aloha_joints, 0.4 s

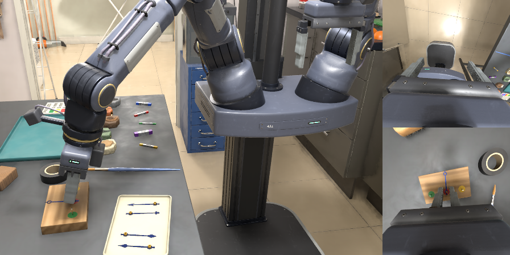R joints 16 43 -40 72 0 48 55, 449 -609 40, -3 -26 -97, -99 11 0, 16. L joints -54 31 -9 83 -9 80 48, 373 -62 255, 0 0 -100, 0 -100 0, 110. Torso joints 510. Camera 1091 -516 484, -88 20 -44, 21 98 1
[-0.937, 0.548, -0.162, 1.451, -0.163, 1.403, 0.835, 1.00, 0.280, 0.753, -0.700, 1.254, -0.007, 0.844, 0.959, 0.15, 0.510]

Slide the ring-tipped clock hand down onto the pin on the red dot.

[-0.937, 0.547, -0.162, 1.452, -0.163, 1.403, 0.835, 1.00, 0.234, 0.673, -0.725, 1.214, -0.035, 0.965, 0.954, 0.15, 0.510]
